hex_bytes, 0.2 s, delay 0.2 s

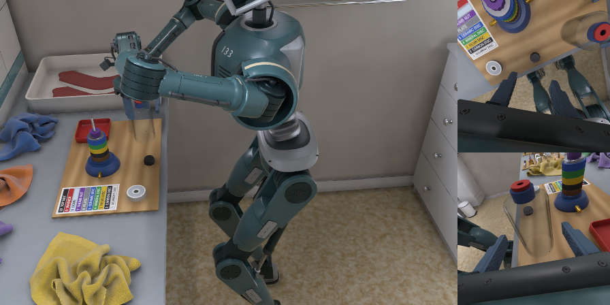R -307 911 1380, 8 35 -93, -100 0 -9, 90. L -279 791 1202, 1 100 0, 57 0 82, 55. Base. Camera 1003, -1 62 78, 100 2 0

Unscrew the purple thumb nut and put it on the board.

8119EE8017FB83B7F92DE8517397C5804800CEE7D1800800800
